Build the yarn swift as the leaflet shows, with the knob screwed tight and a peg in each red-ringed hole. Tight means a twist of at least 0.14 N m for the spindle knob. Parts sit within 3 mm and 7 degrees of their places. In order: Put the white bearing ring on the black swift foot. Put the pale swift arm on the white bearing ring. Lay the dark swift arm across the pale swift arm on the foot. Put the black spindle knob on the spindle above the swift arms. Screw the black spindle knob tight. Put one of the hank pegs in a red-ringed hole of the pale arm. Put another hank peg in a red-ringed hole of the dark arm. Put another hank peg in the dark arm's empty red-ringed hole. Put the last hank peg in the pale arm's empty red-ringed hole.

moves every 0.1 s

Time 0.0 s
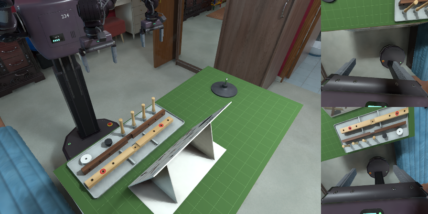C541 R436609436500600500420500440110e361539442 L484624524500600500420500440110e457549593

R498499500 L498499501
R498497501 L498497501
R498491501e503492501 L498490500e501490498
R498483501e502483500 L499482500e502481498
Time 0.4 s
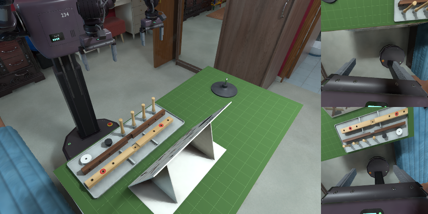C541 R436606436500600500420500440110e361537442 L485621524500600500420500440110e457547593

R497476500e503479501 L498476501e501477498
R497473500e503479504 L498473501e500476498
R498474501e504479505 L498474500e500477497
R498479501e504481503 L498478500e501479497
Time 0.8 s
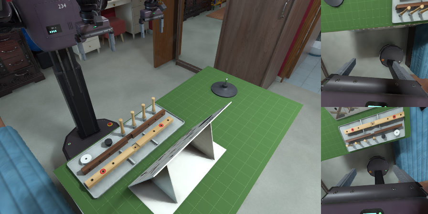C541 R436595436500600500420500440110e361527443 L484610524500600500420500440110e457537593

R499481500e503482501 L498480500e501480498
R499483500e503483499 L499482500e502481498
R498489500e502486498 L498488500e503485499
hold
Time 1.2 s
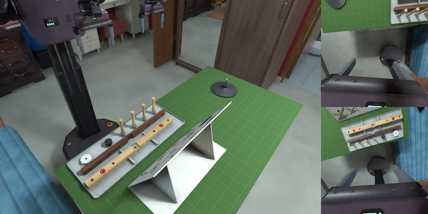C541 R436589436500600500420500439110e361519442 L484604524499600500420500440110e457529593

L498499501
hold
R498498501
hold
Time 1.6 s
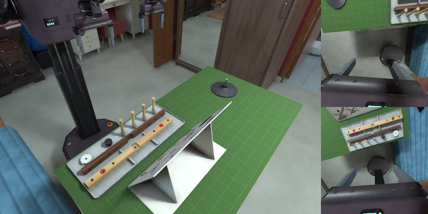C541 R436589436500600500420500440110e361519442 L484604524499600500420500440110e458529593

B501501500
B503505502
B506510506
B509517509
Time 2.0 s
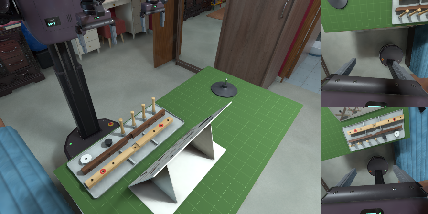C541 R440589437500600500421500439110e364519443 L487604526500600500421500439110e460529594

B512523512
B516529515
B519534518
B521538521
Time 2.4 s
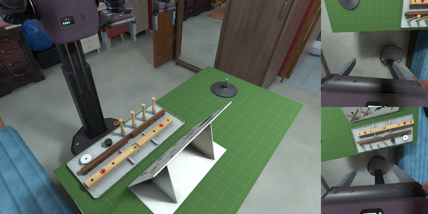C541 R460589445500600500424500435110e382519446 L503604535500600500424500435110e471529601

B523542523
B525546524
B527550526
B528553528
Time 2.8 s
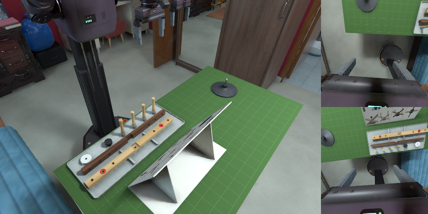C541 R490589457500600500430500429110e411519452 L526604551500600500429500429110e488529614

B529555529
B530555529
B530556530
B530556530
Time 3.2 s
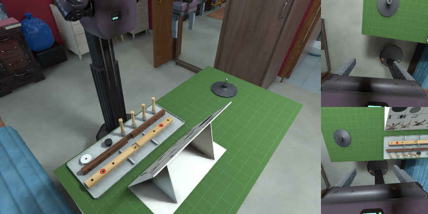C541 R525589475500600500436500423110e446519462 L552604572499600500436500423110e507529631

B529555529
B529553528
B528550527
B526548525
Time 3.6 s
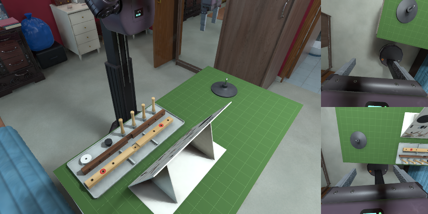C541 R555589495500600500443500418110e478519475 L573604594499600500443500418110e524529648

B524545523
B522541521
B520536519
B517530517
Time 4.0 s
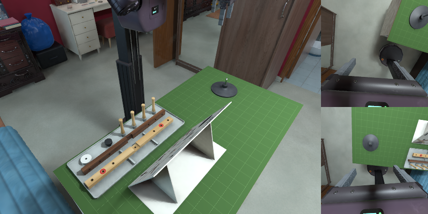C541 R577589512500600500449500414110e502519487 L589604611499600500448500414110e537529663

B513525514
B510519510
B508513507
B504507504
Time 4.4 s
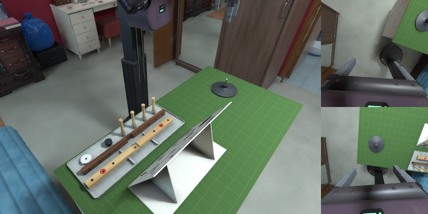C541 R586589519500600500451500413110e513518493 L595604619499600500451500413110e542529671

hold
hold
hold
hold
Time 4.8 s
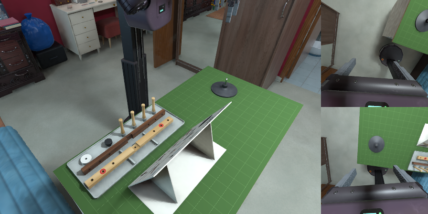C541 R585588519500600500451500413110e514519494 L594604619500600500451500413110e542529671

hold
R496503493500500500460e497499496
R490507483500500500460e491495488
R484511472500500500460e485493481
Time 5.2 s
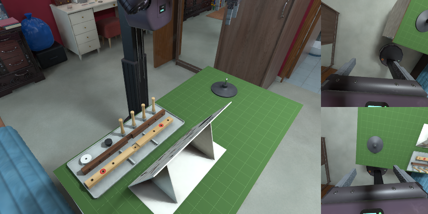C541 R583591515499600500451499413106e512517491 L595604620499600500451500413110e542529671

R480514464e483497474
R477517458500500500460e482502469
R477519457500500500474e482506468
R478519457e482507470
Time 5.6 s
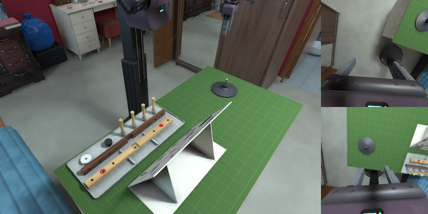C541 R574599496500600500451500413058e503517477 L594604619499600500451500413110e542529671

R478519457e481508472
R476519456e481508474
R476519456e481510476
R477518456e482513476
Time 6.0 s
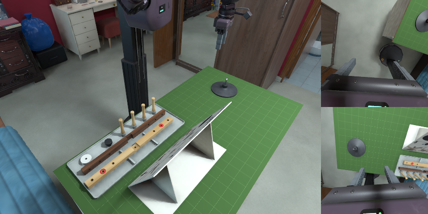C541 R565608476500600500451500413058e493521464 L595604619499600500451500413110e542529671

R477519456
R476519457
R475520458500499501500
R473519460e481509486
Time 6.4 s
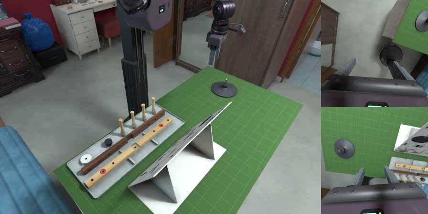C541 R555617457499600500452500412058e484527455 L595604619499600500451500413110e542529671

R471519461
R468520464e475519482
R465521465500499500500
R464521465501499500500
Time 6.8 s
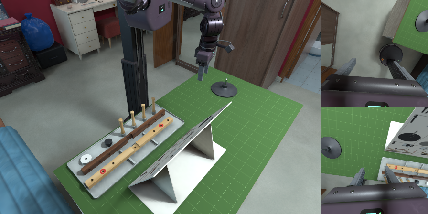C541 R541626441499600501453500412058e472534447 L595604619499600500451500413110e542529672

R465521466501499500500e474520488
R466521467500499500500e476524489
R466521466500499500500e476524491
R465520466e477524493
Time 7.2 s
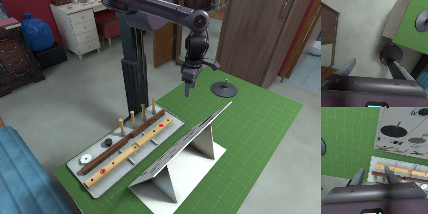C541 R526636426499600502454501411058e459544442 L594604619499600500451500413110e542529671

R465520466500499500500e480522495
R465521467e484522496
R466521467500499500500e486522497
R465521467e487517499
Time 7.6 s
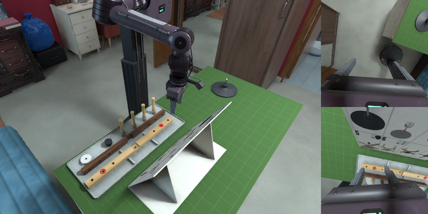C541 R511645410499600503456502410058e449554441 L594604619499600500451500413110e543529671

R464520468500500500500e489514500
R462517472e489515500
R459515477500500500500e485513502
R454514482e478513504
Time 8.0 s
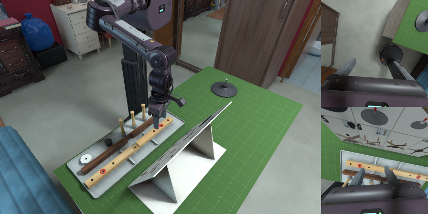C541 R493654398499600504456503410058e442560441 L594604619499600500451500413110e543529671

R452512486
R451511488499501500500
R451510488
R450510488499501500500
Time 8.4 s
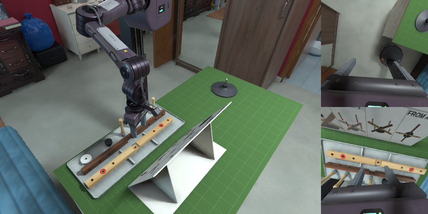C541 R474658393499600503455502411058e431566445 L594604619500600500451500413110e543529671

R450510489499501500500
R451510489499501500500
R450510488499501500500
R450510488499501500500
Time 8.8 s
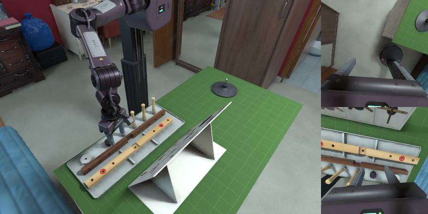C541 R449664386500600502454502411058e423569448 L594604619500600500451500413110e543529671

R450510489499501500500e495499502
R450510489499501500500e500497500
R451511489499501500500
R456513489499501500500
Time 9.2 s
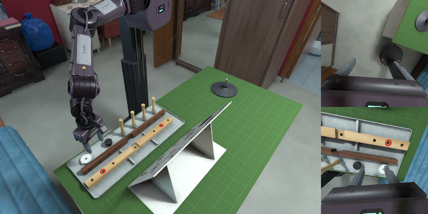C541 R427669380500600501452501412058e423569448 L594604619500600500451500413110e543529671

R462516490498501500500
R472521493
R483524497e514510495
R492522500e510513497
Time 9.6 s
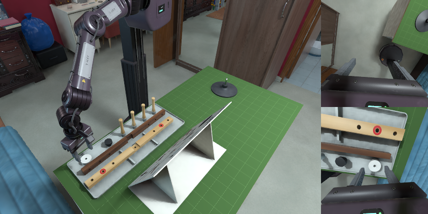C541 R417679377500600500452500412058e430571445 L594604619499600500451500413110e543529671

R497518502
R499509503
hold
hold
